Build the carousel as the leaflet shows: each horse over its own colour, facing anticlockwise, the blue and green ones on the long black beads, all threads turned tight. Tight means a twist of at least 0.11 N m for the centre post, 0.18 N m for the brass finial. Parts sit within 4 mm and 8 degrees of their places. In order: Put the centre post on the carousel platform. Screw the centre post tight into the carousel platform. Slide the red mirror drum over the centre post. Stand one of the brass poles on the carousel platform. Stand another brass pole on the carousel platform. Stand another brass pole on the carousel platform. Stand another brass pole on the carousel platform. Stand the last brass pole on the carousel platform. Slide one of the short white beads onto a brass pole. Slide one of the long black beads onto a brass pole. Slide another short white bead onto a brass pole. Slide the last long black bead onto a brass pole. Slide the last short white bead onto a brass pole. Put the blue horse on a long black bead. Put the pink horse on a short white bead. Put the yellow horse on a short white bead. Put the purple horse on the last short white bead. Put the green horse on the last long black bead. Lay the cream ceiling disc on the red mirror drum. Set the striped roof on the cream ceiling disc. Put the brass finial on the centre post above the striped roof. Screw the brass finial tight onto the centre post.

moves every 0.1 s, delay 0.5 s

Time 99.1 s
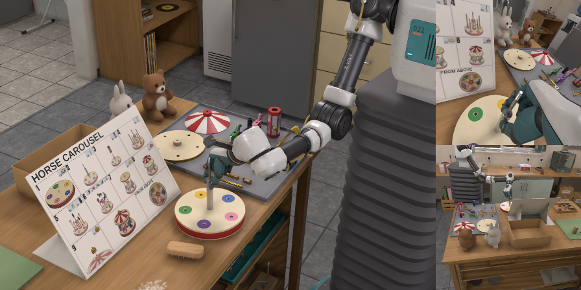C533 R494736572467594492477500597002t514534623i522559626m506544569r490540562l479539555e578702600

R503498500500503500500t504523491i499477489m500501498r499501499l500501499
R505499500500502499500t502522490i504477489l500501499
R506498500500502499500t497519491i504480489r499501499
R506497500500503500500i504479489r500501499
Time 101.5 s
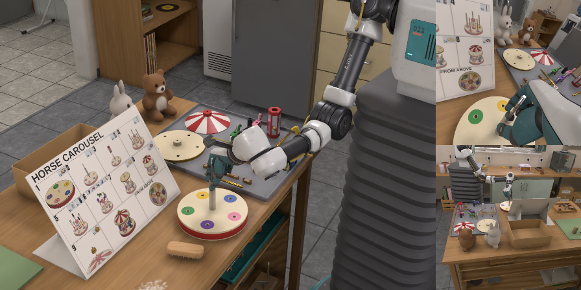C533 R494736572469594489467500594016t516526624i515569625m506544574r490540565l478539559e580704603

R501498499500487500500t500503500
hold
hold
hold
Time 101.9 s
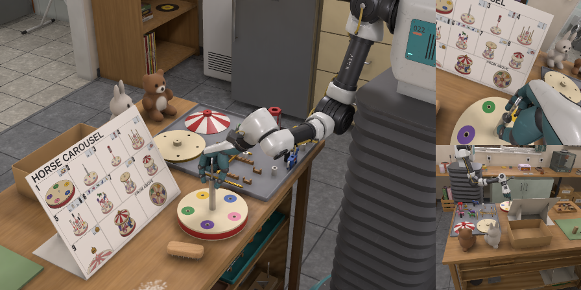C533 R494736573483594471414500551016t515525624i515568625m506544574r490540566l478539559e584710623

Rt500502499
hold
R501499500i500495500
R503499499t500501500
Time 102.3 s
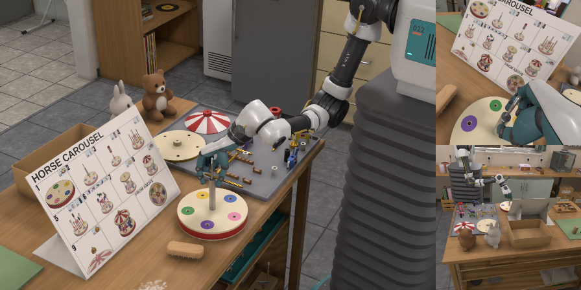C533 R494735572491594468404500529015t515526625i515568625m506544574r490540566l478539559e583710631

R505500499t500500501i500495500
R504500499500501500500t500499500i500495500
R503499499499502501500t500499500i501495500
R502499499500503501500i501495500
R502499499500504500500t500502500i500498500
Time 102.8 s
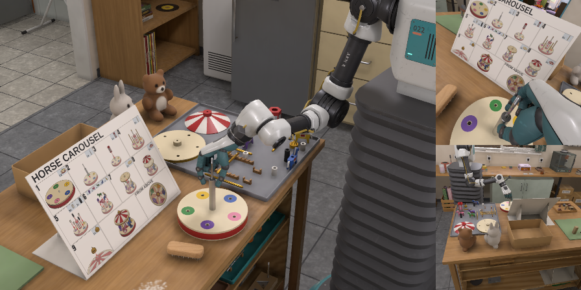C533 R494735572491594468404500529014t515526624i515566626m506544574r490540566l478539559e583710631

R502499499500508500500t501509498i501491497m500500499r500500499
R502499499500513500500t502520494i503481492m500500497r500500497l501500498
R502499498500515500500t503528489i506472486
R502498498500516500500t503527489i506472485m500500497r500500497l501500497
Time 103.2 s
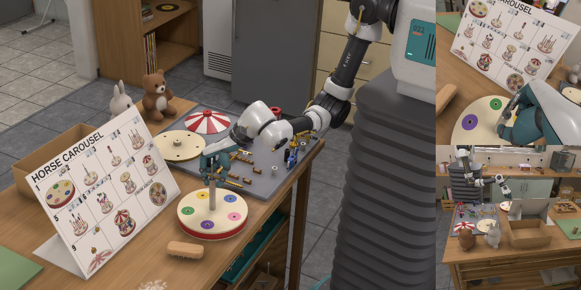C533 R495736572489594468405500531011t515526624i516560626m506544574r490540566l478539559e584711630

R502498499500516500500t504527489i506471485m500500497r500500497
R502498499500516500500m500500497l501500498
R502498499500517500500t507527490m500500497r500500497l500500498
R502498499500517500500t507519493i504478490m500500497l500500498
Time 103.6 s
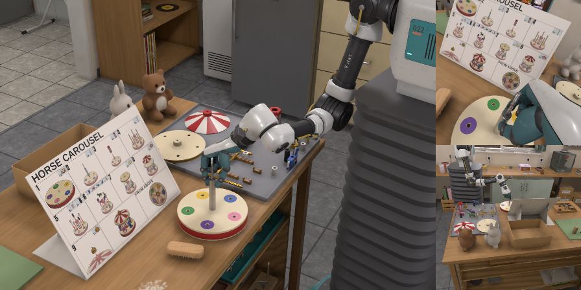C533 R495736572485594469410500543005t515531623i516558625m506544572r490540564l479539558e585711627

R502498499500511500500t508521493i504476490m500500497r500501497l500500498
Rt509524491i505474487m500500497l500501498
Rt509526490i504470485m500500497r500501498l500501498
Rr500501498
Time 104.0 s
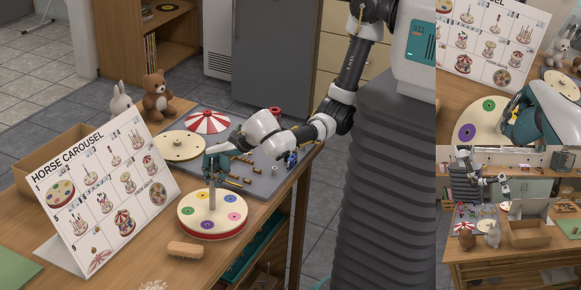C533 R495736572479594473421500561004t512532623i516558625m506544569r490540561l479539555e586710620

Rt511526490m500501498l500501499
Rt506514496i502485494m500501500r500501500
Rt499500500i499500500m500500501r500499501l500500501
R502498499500498500500t500498500i499502500r500499501
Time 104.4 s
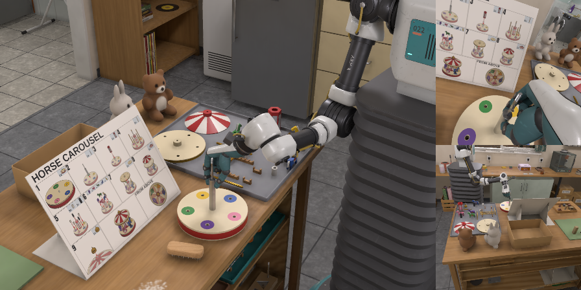C533 R495736572476594476429500571004t511532623i517558625m506544564r490541557l479540552e586709615

R502498500500496500500t500496500i499504500
R501499500500495500500t502494500i499507499m500500502r500500502l500500501
R501499501501494500500t503495501i499507499l501498503
R501498500500492500500t503498501i499505500m500499507r500500504l501498503
R501498500500487501500i499501500l501498503
R501498500500488501500l500500502
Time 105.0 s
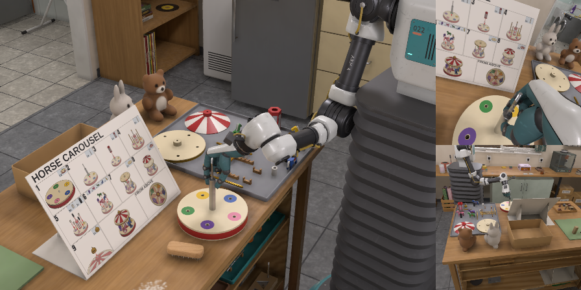C533 R495736572477594475428500569007t511531623i516561626m506544564r491541557l478541552e586709615

R501498501500493500500m500500502r500500502l500500502
Rt501500500i500499500m500500502
Rm500500502r500500502l500500502
Rm500500502r499500502
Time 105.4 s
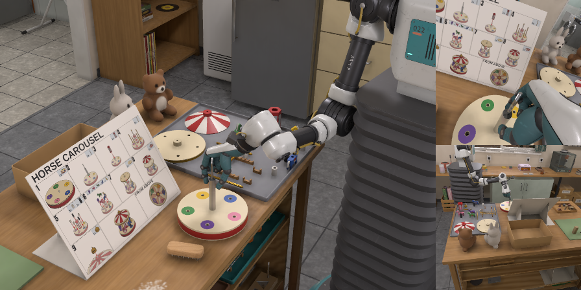C533 R495736572480594473420500560015t514526624i515569625m506543570r491540561l479539556e586710619

Rt500504500i500495500r499500503l500500502
R501499498
R500499498i500495500r500500501
Rt500503500i500495500
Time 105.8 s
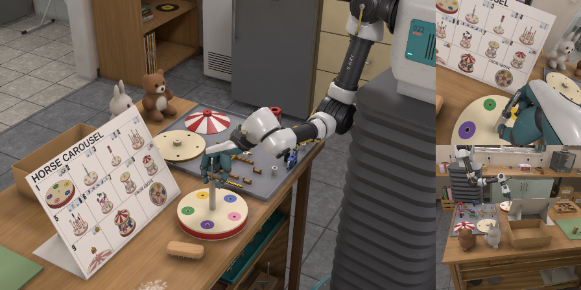C533 R495736572482594472416500555014t515526624i515568625m507543573r491540563l479539558e586711621

R501498499500501500500t500503500i500495500
R501499500500503500500i500498500
R501499499500505500500t501504499i501493498
R502499499500509500500t502515495i503482493m500500498r500500498l501501498
R502499499500512500500t503526490i505473488m500500497r500500497
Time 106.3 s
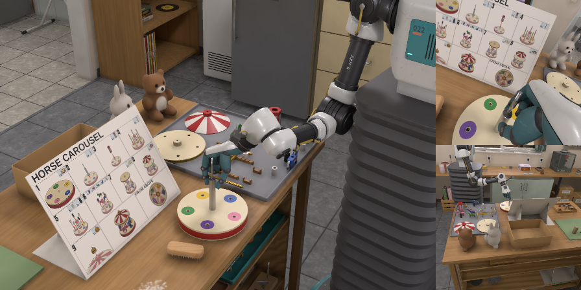C533 R495736572482594471416500555009t515530624i515563626m507543574r490540566l478539560e586710621

R502498499500515500500t504528488i506470485m500500497r500500497l501501497
R502498499500516500500t504528488m500500497r500500497
R502498499500516500500m500500497r500500497l501500498
R502498499501515500500m500500497r500500497l500500498
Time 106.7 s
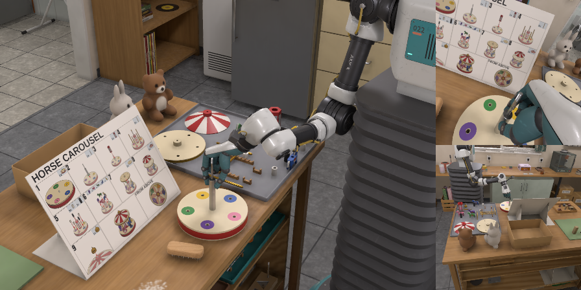C533 R495736572481594472418500558006t515531624i515561626m507543574r490540566l478539560e586710620

R502498499501511500500t507527488i505470485m500500497r500500497l500500498
R502498500500507500500
R502498501500504500500t508524491i504473488m500500497r500501497l500501498
R502498500500503500500t508515495i502481492m500500497l500501498
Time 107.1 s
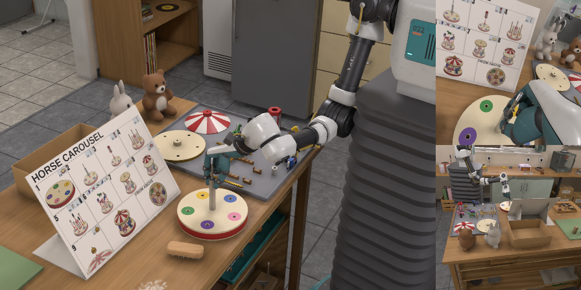C533 R495736571475594476432501574003t513533623i516559625m507543570r490540562l479540557e585709612

R502498500500503500500t508510497i501485495m500500497r500501498l500501498
R502498500500503501500t508514496i501482493m500501498r500501498l500501498
R502498500500503501500t508517495i502479492
R502498500500503500500t508521492i504477490m500501499r500501499
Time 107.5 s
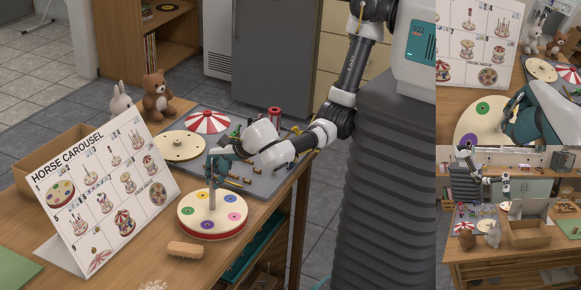C533 R495736571473594480443500582002t512534623i517560626m507543567r490540559l479540554e585708609

R503498500500503499500t505524491i505475489r499502500
R504498500500503500500t505526489i506473487
R504498500500503500500t505528488i506471486
R504498500500503500500
